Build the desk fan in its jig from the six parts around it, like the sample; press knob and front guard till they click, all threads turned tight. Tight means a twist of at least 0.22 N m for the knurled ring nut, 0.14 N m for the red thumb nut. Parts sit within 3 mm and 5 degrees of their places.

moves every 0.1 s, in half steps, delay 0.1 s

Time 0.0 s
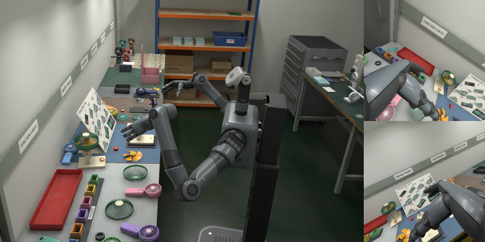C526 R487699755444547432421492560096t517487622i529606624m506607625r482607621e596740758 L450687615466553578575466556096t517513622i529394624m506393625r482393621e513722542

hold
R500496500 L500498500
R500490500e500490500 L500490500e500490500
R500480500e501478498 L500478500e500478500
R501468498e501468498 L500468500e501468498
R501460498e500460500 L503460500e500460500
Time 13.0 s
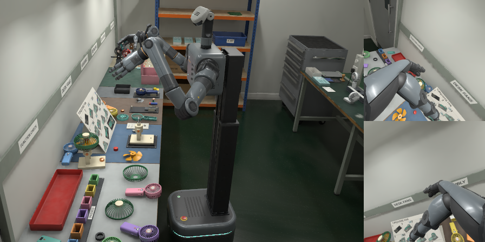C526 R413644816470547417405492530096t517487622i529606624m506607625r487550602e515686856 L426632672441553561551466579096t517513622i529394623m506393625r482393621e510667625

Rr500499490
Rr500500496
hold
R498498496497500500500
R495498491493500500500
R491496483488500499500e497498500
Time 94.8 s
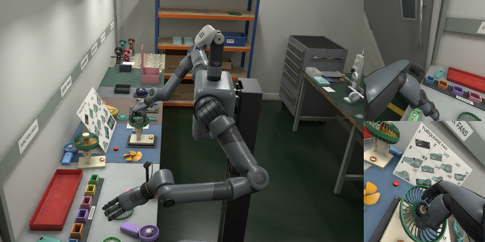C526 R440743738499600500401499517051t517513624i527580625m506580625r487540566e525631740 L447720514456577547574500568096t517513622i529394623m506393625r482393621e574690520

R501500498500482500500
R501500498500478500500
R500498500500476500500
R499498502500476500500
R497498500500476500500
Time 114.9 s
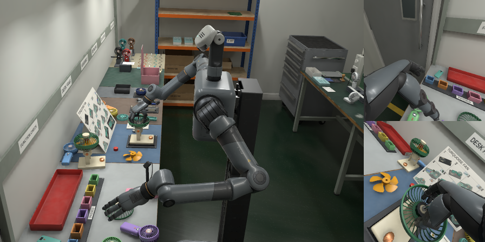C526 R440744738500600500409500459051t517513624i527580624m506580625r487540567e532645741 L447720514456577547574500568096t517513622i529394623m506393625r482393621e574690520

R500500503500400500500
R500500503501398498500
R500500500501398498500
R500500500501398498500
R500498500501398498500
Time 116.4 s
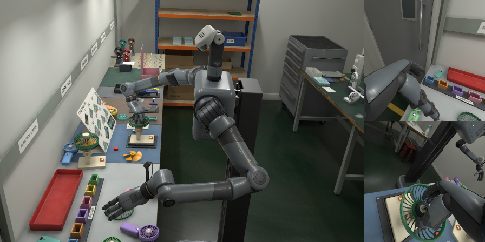C526 R440744739500600499561500421051t517513624i527580624m506580625r487540567e495663727 L447720514456577547574500568096t517513622i529394623m506393625r482393621e574690520

R500500500500502500500m500495500
R500500500500504500500t500505500i500495500m500495500
Rt500504500i500495500m500495500
Rt500505500i500495500m500495500
R500500500500502500500t500505500i500496500m500495500
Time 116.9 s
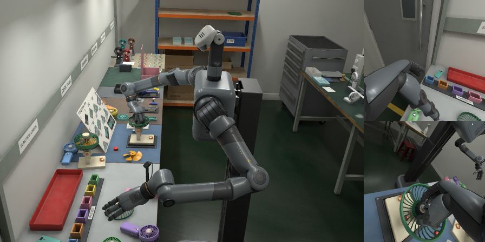C526 R440744739500600499559500420037t517519624i526573625m506573625r487540567e495664727 L447720514456577547574500568096t517513622i529394623m506393625r482393621e574690520

Rt500505500i500501500m500499500
R500500500502502501500t501512497i500494499m500494498r500500499
R500500500500508500500t503526492i499488497m500488495r500500497
R501500498500544500500t504535487i499481495m500482493
R501500498500582500500r500500497
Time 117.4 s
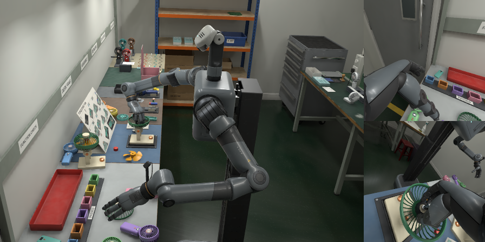C526 R440744739500600500553500416032t517523623i526572624m506571624r487540565e496663728 L447720514456577547574500568096t517513622i529394623m506393625r482393621e574690520

R501500498500600500500t504534487i498481495m500481493r500500497
R501500498500602500500r500500497
R500500497499602502500r500500497
R500500497499604502500
R500500497499604502500t505535487m500482494r500500497
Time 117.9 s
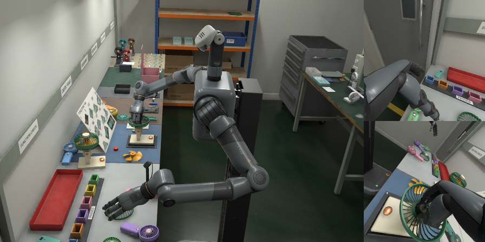C526 R440744738500600501466501406031t516523623i526571624m506570624r487540561e516660737 L447720514456577547574500568096t517513622i529394623m506393625r482393621e574690520

R498500499499604502500
R498500499500604500500
R498500499500598500500r500501499
R498500499499568502500
R498500499499534502500
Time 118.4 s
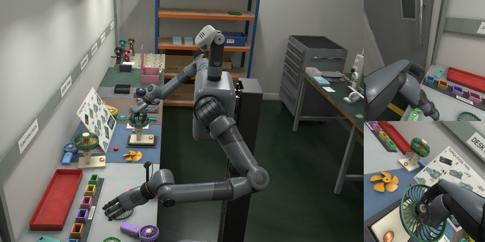C526 R440744738500600500405500470031t516523623i526570624m506570625r487541558e532646741 L447720514456577547574500568096t517513622i529394623m506393625r482393621e574690520

R498500499500518500500m500482493r500501499
R497500500500516500500
R497500500500516500500
R498500499500516500500
R498500499501516498500
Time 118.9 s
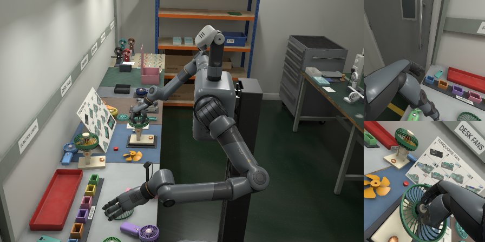C526 R440744738500600500401500487031t516523623i526570624m506570625r487542557e532641741 L447720514456577547574500568096t517513622i529394623m506393625r482393621e574690520

R498502499501516498500
R498502499500516500500
R498502499500516500500
R498502499500514500500
R497502500500514500500
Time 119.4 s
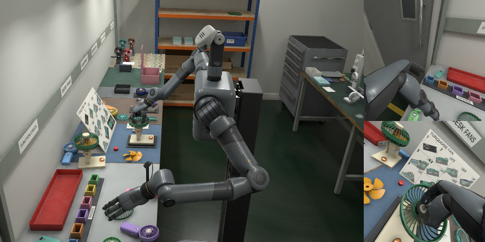C526 R440744738500600500400500504031t516523623i526570624m506570625r487542557e529636741 L448720514456577547574500568096t517513622i529394623m506393625r482393621e574690520

R499500502498512499500
hold
R499500502501502498500
hold
Rt507536487r500501499
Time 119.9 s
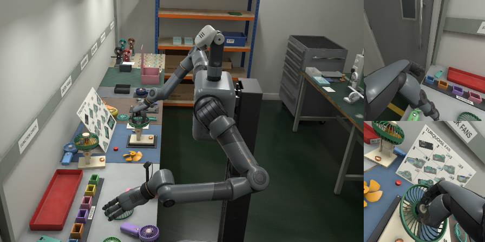C526 R440744738500600500401500511031t516523623i526570624m506570625r487542557e525633740 L447720514456577547573500568096t517513622i529394623m506393625r482393621e574690520

hold
R498502499500504500500
R498502496499512502500e482488497
R497500498499518502500
R497500498500520500500
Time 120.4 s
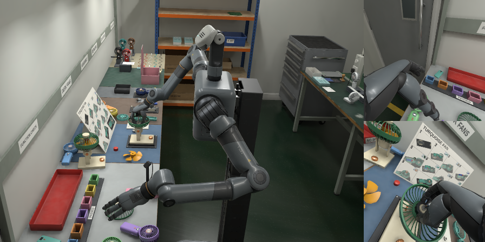C526 R440744738500600500401500515031t518523624i526570624m506569624r486543556e524631740 L448720514456577547574500568096t517513622i529394623m506393625r482393621e574690520

R498500499501524498500
R498500499500530500500
R498502499500536500500
R500502500501538498500e493504500
R498502499501536498500t504536487m500483493
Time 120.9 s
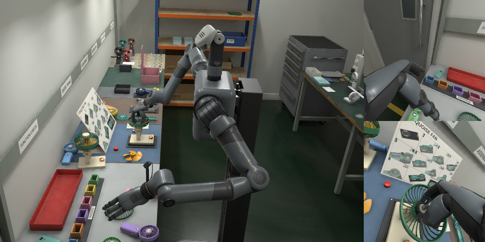C526 R440744738499600500408500539031t517523624i526570624m506569624r486543556e520628739 L447720514456577547574500568096t517513622i529394623m506393625r482393621e574690520

R498502499500536500500
R497502500500536500500e492512501
R497502500500538500500
R499502502500538500500
R499502502500538500500t510536487
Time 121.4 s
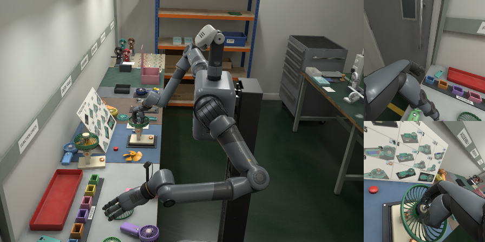C526 R440744738500600500428500570031t513522623i526569624m506570625r486543556e518630739 L447720514456577547573500568096t517513622i529394623m506393625r482393621e574690520

R499502502501538498500
R499502502500536497500
R502502501498526499500
R500500500502488501500t513536487i499484495
hold
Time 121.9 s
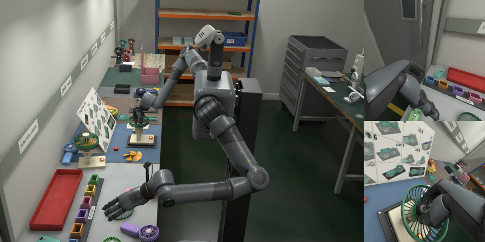C526 R439744738500600500447500585031t511523623i526569624m506571625r486543556e513632738 L447720514456577547573500568096t517513622i529394623m506393625r482393621e574690520

Rt514536487
hold
hold
Rt506519495i499491498m500491497
Rt499500500i500500501m500499500
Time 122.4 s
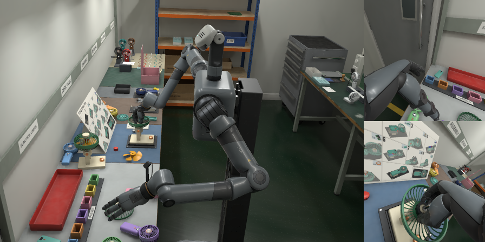C526 R440744738500600501440499580032t514522623i526570624m506570625r486543556e515632738 L447720514456577547574500568096t517513622i529394623m506393625r482393621e574690520

Rt500499500i500501500m500501500
Rt501499500i500502500m500502500
Rt501499500i500502500m500502500
Rt501498500i500503500m500503500
Rt502492500i501508500m500508500r500499504
Rt503490500i501511500m500510500r500499505
Rt503493500i501507500m500507500r500499505
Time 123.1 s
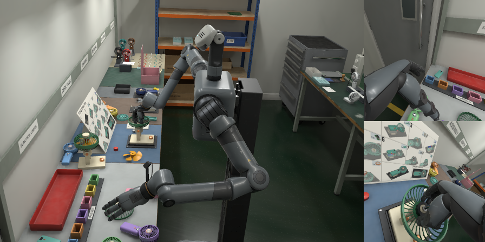C526 R439744738500600501441499581045t514515624i526577625m506577625r487542558e515632738 L447720514456577547574500568096t517513622i529394623m506393625r482393621e574690520

Rt502498500r500499506
R500500500500496500500r500499505
R500500500500466500500r500499505
R502500501500432500500
R503498500499416502500
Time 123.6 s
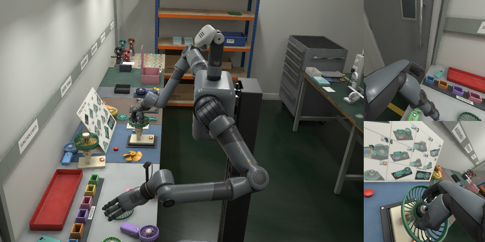C526 R439744738500600501428499570054t517511624i527581625m506582625r487540566e516631739 L447720514456577547574500568096t517513622i529394623m506393625r482393621e574690520

R504496501500418500500
R504480501500448500500
R503456500498480499500
R496428489498494499500
R494418475500492500500
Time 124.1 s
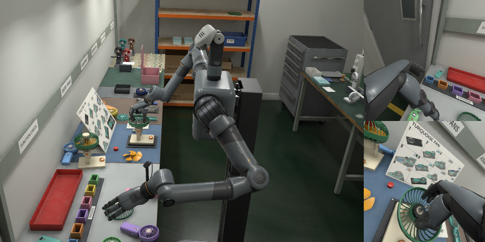C526 R440738738500600500404500529054t517511624i527581625m506582625r487540567e525628739 L447720514456577547574500568096t517513622i529394623m506393625r482393621e574690520

R490442447500486500500
R484474422500480500500
R479504409500480500500
R482526408500482500500
R487546412498484499500e440522499
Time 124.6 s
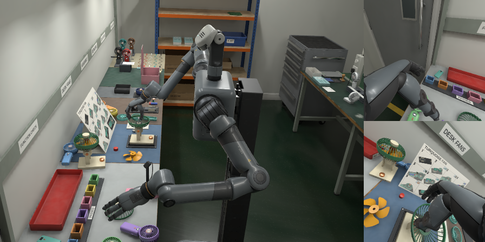C526 R436729720500600500401500515054t517511624i527581625m506582625r487540567e528624739 L447720514456577547574500568096t517513622i529394623m506393625r482393621e574690520

R493558421500486500500
R496568429500488500500
R501578440500492500500
R501574450
R500564460500496500500
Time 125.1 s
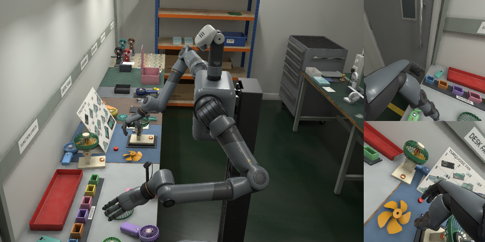C526 R435746701500600501400500504054t517511624i527581625m506582625r487540567e512634738 L447720514456577547573500568096t517513622i529394623m506393625r482393621e574690520

R500548470
R500534480
R500516490
hold
R500500500
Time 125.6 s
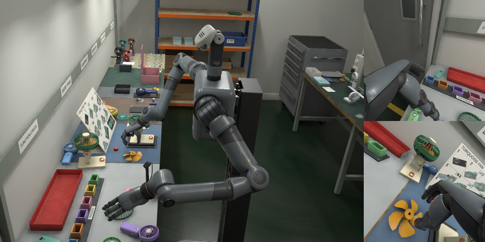C526 R435756695500600501400500503054t517511624i527581625m506582625r487540567e505643736 L447720514456577547574500568096t517513622i529394623m506393625r482393621e574690520

hold
R501504498500498500500t500503500i500497500m500497500
R502522494500494500500t500505500i500495500m500495500
R506544489500490500500t500505500m500495500e488532493
R507556488500490500500t500505500i500495500m500495500e485538491
R506554489498492499500t500499500i500499500m500499500e486540489
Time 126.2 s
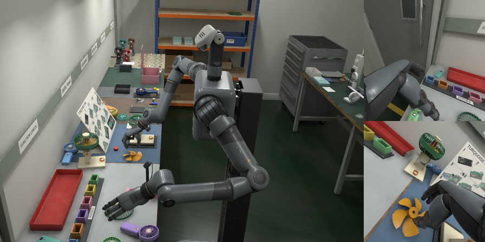C526 R436762693500600501400500498045t517516624i526577625m506577625r487540567e504647735 L447720514456577547574500568096t517513622i529394623m506393625r482393621e574690520

R502542494t500508499i500495499m500495499r500500499e492534491
R501530498t500501500i500499500m500499500r500499500e495524494
R500516500t500507499i500496499m500496499r500500499
Rt500499500i500501500m500501500r500500501
R500498500
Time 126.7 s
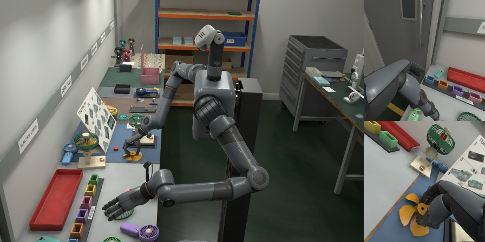C526 R436771692501600500400501495036t517521623i526573624m506573624r487540566e501654733 L447720514456577547574500568096t517513622i529394623m506393625r482393621e574690520

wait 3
R500502500
R500504500
R500504500
R500504500
R500506500
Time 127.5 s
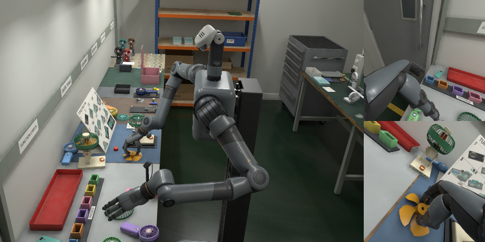C526 R436772692501600500400501496039t517519623i526574624m506575624r487540567e501655733 L447720514456577547574500568096t517513622i529394623m506393625r482393621e574690520

R500506500
R500506500
R500500500
R500500500500500500500m500500501
R500500500
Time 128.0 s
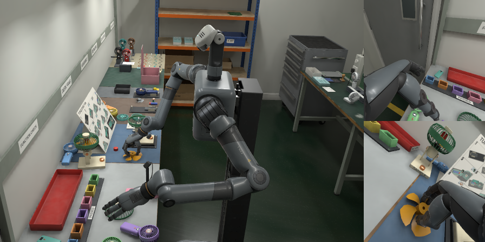C526 R436772692500600500400500495039t517519623i526574624m506575624r487540567e501656733 L447720514456577547574500568096t517513622i529394623m506393625r482393621e574690520

hold
hold
hold
Rm500499500
Rt500505500i500496500m500494499
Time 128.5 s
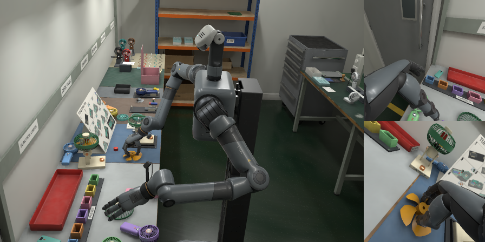C526 R436772692500600500400500495039t517519623i526574624m506575625r487540567e501656733 L447720514456577547574500568096t517513622i529394623m506393625r482393621e574690520

hold
Rm500495500
Rt500503500i500496500m500496500
Rt500498500m500496500
Ri500496500m500495500
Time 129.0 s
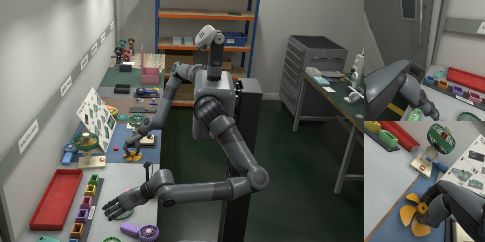C526 R436772692500600500400500495029t517523623i526569624m506568624r487540567e501656733 L447720514456577547574500568096t517513622i529394623m506393625r482393621e574690520

Ri500496500m500496500
Rm500496500
Ri500496500m500496500
Ri500496500m500496500
Ri500496500m500501500
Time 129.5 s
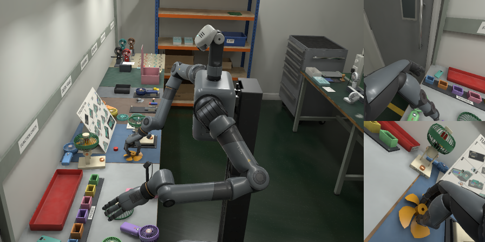C526 R436772692500600500400500495027t517520623i525564624m506562624r487540567e501656733 L447720514456577547574500568096t517513622i529394623m506393625r482393621e574690520

Rt500506500i500501500m500500499r500500499
Rt501510499i500499499m500498499r500500497
Rt501512499i500498499m500496499
Rt501507499m500496499r500500497
Rt500507499i500495499m500495499r500500497
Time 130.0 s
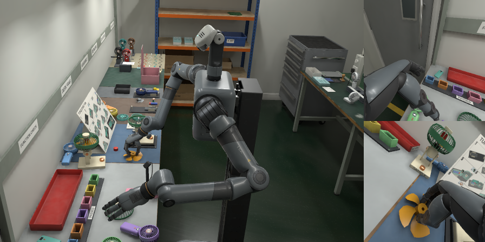C526 R436772692500600500400500495025t517522624i525565625m506563624r487540565e501656733 L447720514456577547574500568096t517513622i529394623m506393625r482393621e574690520

Rr500500497
Rr500500497
hold
Rt500508498r500500497
hold
hold
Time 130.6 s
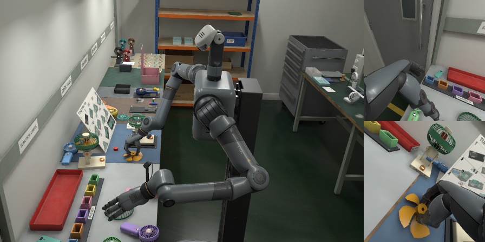C526 R436772692500600500400500495025t517522624i525564625m506562625r487540560e501656733 L447720514456577547574500568096t517513622i529394623m506393625r482393621e574690520

R500480500r500501499
R500454500
R496424502
R491406505500498500500t501508499r500501499
R487396510500496500500e526420512 Le500500500
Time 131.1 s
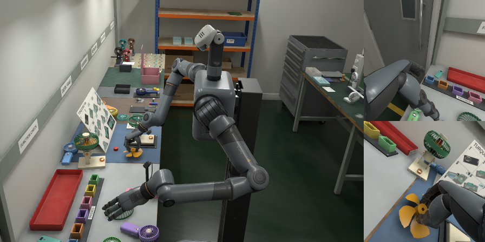C526 R436766692500600500400500496025t516522623i525564625m506562625r487541558e503649735 L447720514456577547574500568096t517513622i529394623m506393625r482393621e574690520

R489394514500494500500t501510499m500495498r500501499e531420509
R489394524500494500500t501511498i500495499r500501499
R490400535500494500500t501512498m500494498
R494412554500492500500
R498424572500488500500t501509499m500495498
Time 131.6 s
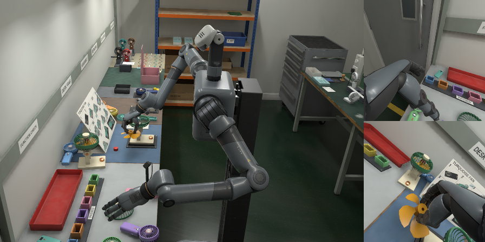C526 R432735698500600500400500491024t517522624i525564625m506562625r486543557e514629738 L447720514456577547574500568096t517513622i529394623m506393625r482393621e574690520

R501444584500488500500t500508499i500496499m500496498
R503462588500488500500t500509499i500495499m500495498
R503474588501490498500t500511498
R501480584501490498500t501512498m500494498
R503484581501490498500i500495498
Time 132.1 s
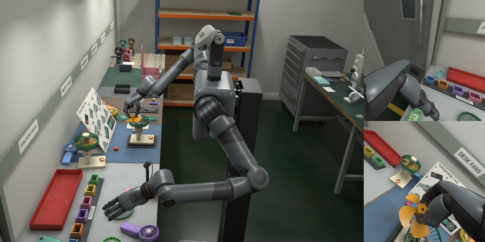C526 R433721720500600500402500481025t517522624i525564625m506562625r486543556e529621738 L447720514456577547574500568096t517513622i529394623m506393625r482393621e574690520

R505488582503490500500
R504490586501490498500
R504500586500490500500
R505512579500492500500
R506522568501494498500
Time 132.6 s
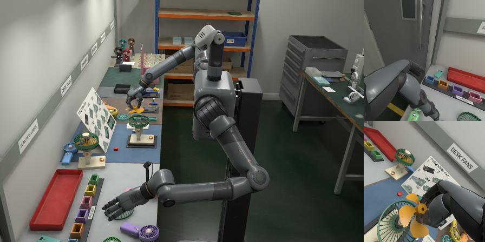C526 R434718742500600500404500472024t517522624i525564624m506562625r486543556e529620738 L447720514456577547574500568096t517513622i529394623m506393625r482393621e574690520

R502522550500494500500t501510498m500495498
R502516530500496500500t500508498i500497499m500496498
R503508512
hold
hold
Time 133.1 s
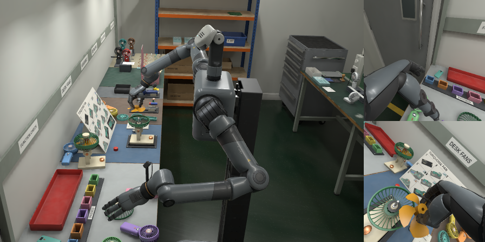C526 R435722754500600500405500468025t517522624i525564624m506562625r486543556e522621737 L447720514456577547574500568096t517513622i529394623m506393625r482393621e574690520

hold
R505502481
R512502461503500500500
R517502445
R519502439503500500500
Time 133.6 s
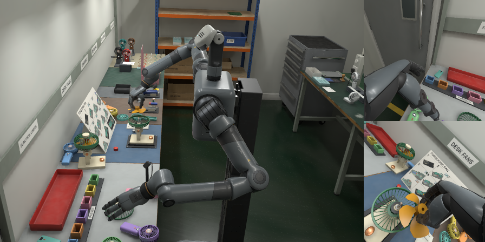C526 R436723750500600501405500468025t517522623i525564624m506562625r486543556e525621738 L447720514456577547574500568096t517513622i529394623m506393625r482393621e574690520

R516506447503500500500
R510510460502500501500
R505516476
R502518491
R501512498
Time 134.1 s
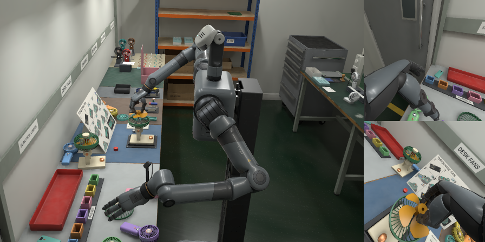C526 R439725738500600503405501469025t517522623i525564624m506562625r486543556e530621738 L447720514456577547574500568096t517513622i529394623m506393625r482393621e574690520

hold
hold
hold
R500502500
R500506500
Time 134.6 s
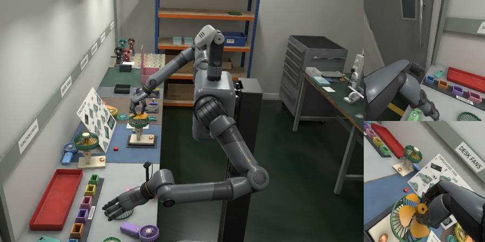C526 R440727738500600503405501468025t517522623i525564624m506562625r486543556e529621738 L447720514456577547574500568096t517513622i529394623m506393625r482393621e574690520

R500510500
R500510500
R500510500
R500508500
R500508500
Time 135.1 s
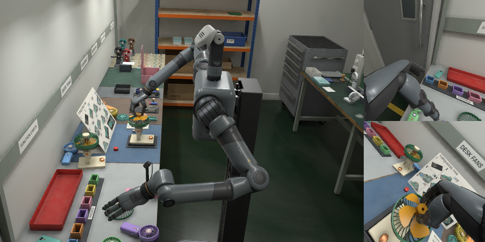C526 R439729738500600502405501469025t517522623i525564624m506562625r486543556e528621738 L447720514456577547574500568096t517513622i529394623m506393625r482393621e574690520

R500508500
R500510500
R500510500
R500510500
R500508500
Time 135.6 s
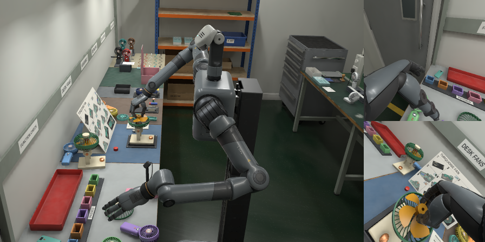C526 R439731738500600502405501468025t517522623i525564624m506562625r486543556e525622738 L447720514456577547574500568096t517513622i529394623m506393625r482393621e574690520

R500508500
R500510500
R500510500
R500510500
R500510500
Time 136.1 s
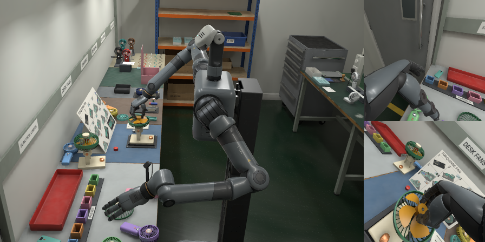C526 R439734738500600502405501468025t517522623i525564624m506562625r486543556e523622738 L447720514456577547574500568096t517513622i529394623m506393625r482393621e574690520

R500510500
R500508500
R500508500
R500510500
R500510500
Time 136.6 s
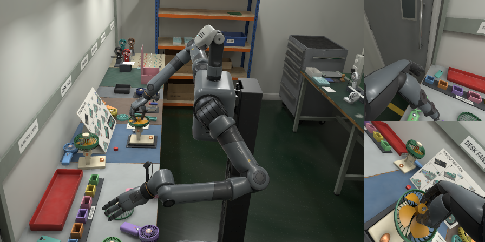C526 R439737738500600502405501468025t517522623i525564624m506562625r486543556e521623738 L447720514456577547574500568096t517513622i529394623m506393625r482393621e574690520

R500500500t501510499m500495498
Rt501511498
Ri500496500
hold
hold
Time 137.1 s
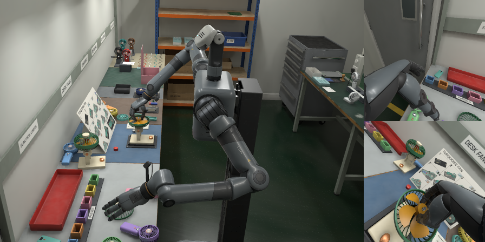C526 R439737738500600502405501468025t517522624i525564624m506561624r486543556e521623738 L447720514456577547574500568096t517513622i529394623m506393625r482393621e574690520

hold
Rt501509499
Rt500504499i500499499m500498499
Rt500499500i500501500m500501500
R501498498t500499500
R501478498t500499500i500502500m500502500e526498502
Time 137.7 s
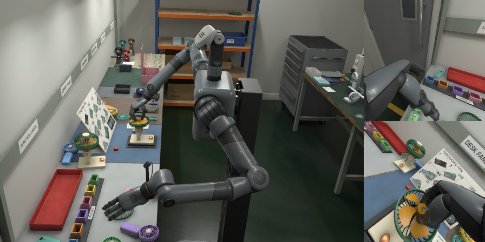C526 R439737738500600502405501468027t517520623i525565625m506562624r486543556e521623738 L447720514456577547574500568096t517513622i529394623m506393625r482393621e574690520

R500456500t500498500i500503500m500502500
R499452494500508500500t500496500i501505500m500505500
R496460482500516500500t500494500i501510500m500512500r500499505
R494470475500522500500t500497500r500497506
R487482475500524500500t501500500r500498507
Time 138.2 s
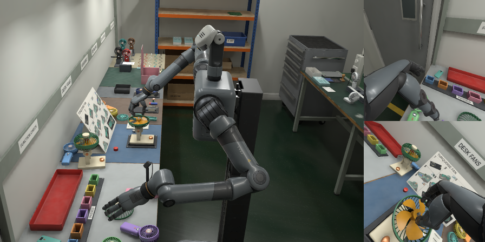C526 R439727736501600503403501476040t517516624i526572625m506571624r487542559e529622738 L447720514456577547574500568096t517513622i529394623m506393625r482393621e574690520

R485492473499524502500t500502500r500499505
R484498472499524502500r500500504
R478500470497530500500
R470504467497534500500
R464510468499538502500r500500501
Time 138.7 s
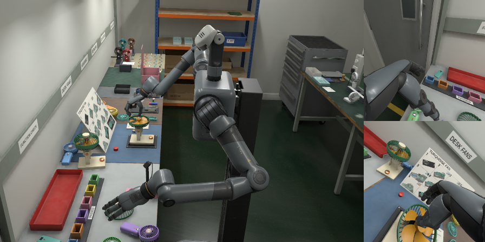C526 R435726729501600502400501497043t517517624i526576625m506576624r487540566e529623738 L447720514456577547574500568096t517513622i529394623m506393625r482393621e574690520

R462516468499538502500e456522501
R460522470499538502500
R462528471499538502500
R461532472499536502500
R461538475500536500500
